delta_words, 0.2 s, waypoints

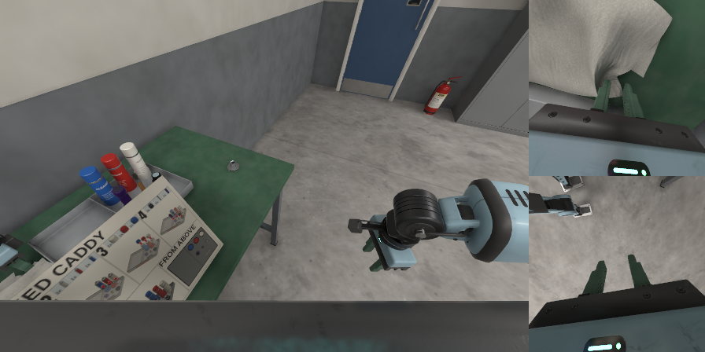R 279 518 207, 0 100 1, -1 -1 100, 39. L -717 621 221, 3 100 -2, -93 3 36, 23. Base. Head 0 46. Camera 639, 0 72 70, 100 0 0

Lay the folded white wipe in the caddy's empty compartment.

R right 0 L right 2 up 14 tipaway 0 open 18 B500500500 E500500
